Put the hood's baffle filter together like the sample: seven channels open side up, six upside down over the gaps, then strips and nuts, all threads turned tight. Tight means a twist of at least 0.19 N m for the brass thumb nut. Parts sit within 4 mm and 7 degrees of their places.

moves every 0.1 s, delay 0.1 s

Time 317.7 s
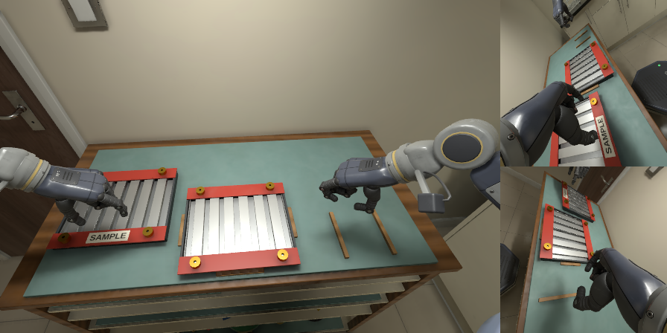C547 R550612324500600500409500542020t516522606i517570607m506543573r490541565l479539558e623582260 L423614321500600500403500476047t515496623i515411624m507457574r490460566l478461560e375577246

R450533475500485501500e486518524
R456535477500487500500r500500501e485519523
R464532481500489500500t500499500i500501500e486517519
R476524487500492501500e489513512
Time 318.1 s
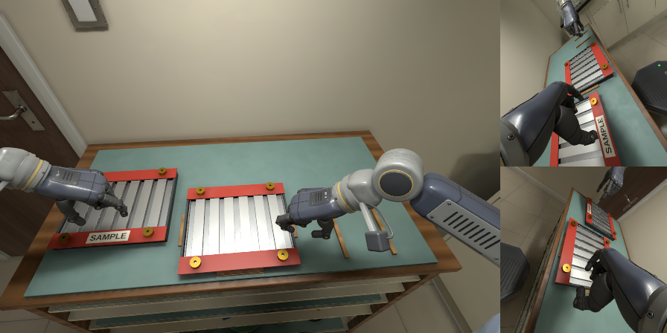C547 R528625314500600500402500521021t516522607i517572608m506543574r490540566l479539559e618589270 L423614321500600500403500476047t515496623i515411624m507457574r490460566l478461560e375577246

R486515492501496501500
R494511496
R499511498500499500500
R501513499
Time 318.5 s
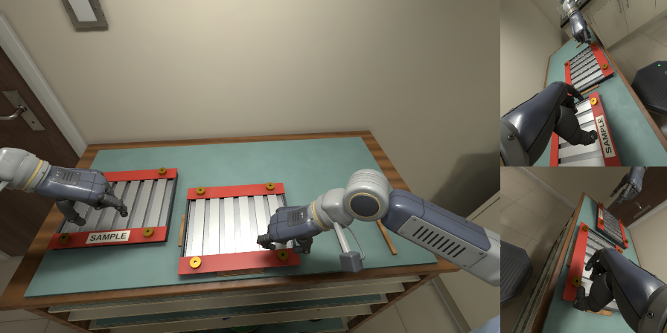C547 R520634310500600500401500514021t516522607i517572607m506543574r490540566l479539559e615593274 L423615321500600500403500476047t515496623i515411624m507457574r490460566l478461560e375577246

R500514499
R501513500
R501510500
R501506499
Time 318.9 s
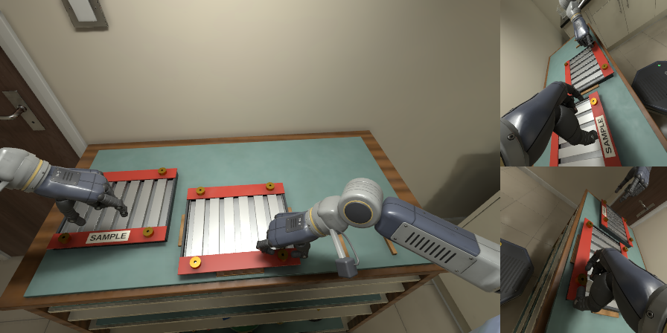C547 R520640310500600500401500513021t516522607i517572607m506543574r490540566l479539559e614596272 L423615321500600500403500476047t515496623i515411624m507457574r490460566l478461560e375577246

R501504499
hold
hold
hold
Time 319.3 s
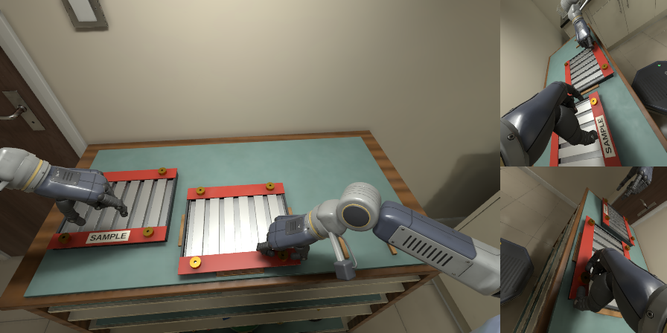C547 R521642310500600500401500513021t516522607i517572607m506543574r490540566l479539559e614597271 L423615321500600500403500476047t515496623i515411624m507457574r490460566l478461560e375577246

Rt501505500i501495500
hold
R501499498i501495500
Ri500495500
Rt500501500i500495500
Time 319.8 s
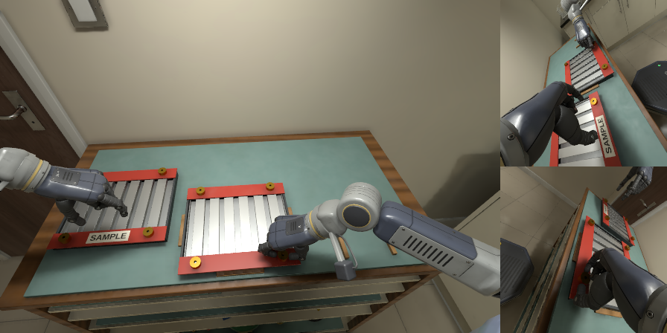C547 R521642310500600500401500513014t517526607i518567607m506543574r490540566l479539559e614597271 L423615321500600500403500476047t515496623i515411624m507457574r490460566l478461560e375577246

R500500499t500502500i500495500
Rt500503500i500501500
Rt500500499i500499499
Rt501506497i502492497m500500499r500500499l500500499
Rt502513494i503485493m500500497r500500497l501500497
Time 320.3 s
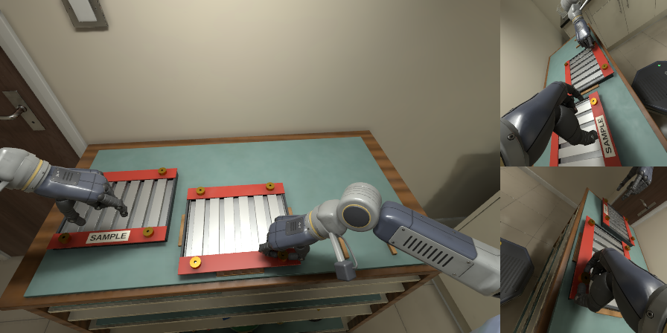C547 R521642310500600500401500513011t517528606i518565608m506543574r490540566l479539559e614597271 L423615321500600500403500476047t515496623i515411624m507457574r490460566l478461560e375577246

Rt502518492i504482490
Rt501516493i502484491m500500497r500500497l501501497
Rt502514494i503485492m500500497r500500497
Rt502516493i504483491m500500497l500500498
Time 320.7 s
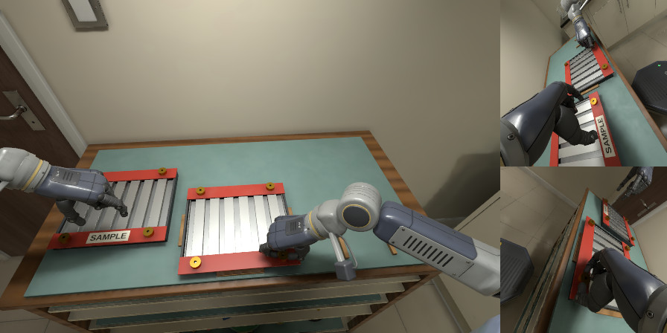C547 R521642310500600500401500513010t517529606i517564608m506543570r490540562l479540556e614597271 L423615321500600500403500476047t515496623i515411624m507457574r490460566l478461560e375577246

Rt502518492i504481490m500500497r500500497l500500498
Rt501518491i501481489m500500497l500500498
Rm500500497r500501497l500501498
Rt506518491m500500497l500501498
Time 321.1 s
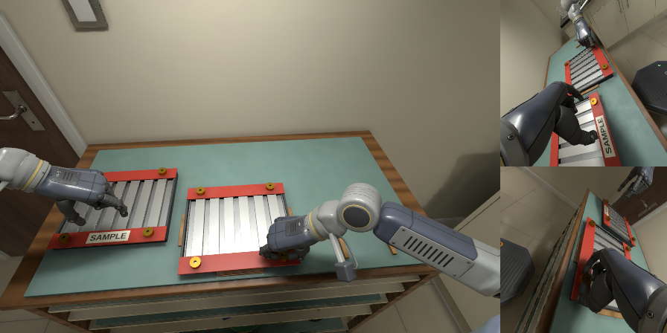C546 R520642309500600500401500512009t513529606i518563609m506544566r490540559l479540553e614597271 L423614321500600500403500476047t515496623i515411624m507457574r490460566l478461560e375577247

R501500504501509500500i504481488m500501498r500501498
R502501503501522500500
R502501503501532500500m500501499r500501499l500501499
R502501502500535500500
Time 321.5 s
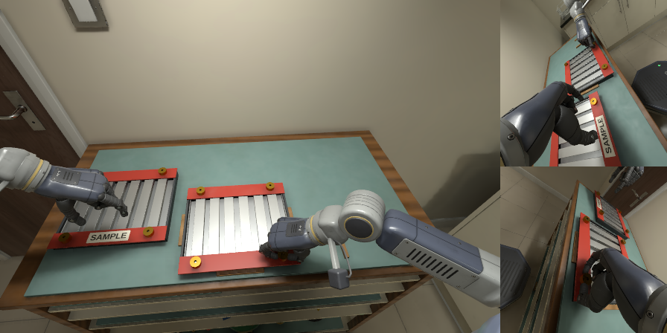C546 R520642309500600500405500531009t513530607i520563608m506544564r490541557l478541552e614599268 L423615322500600500403500476047t515496623i515411624m507457574r490460566l478461560e375577247

R502500503500528500500
R503499504501514500500t507518490r499501499
R503499503
Rt505517491i502484490
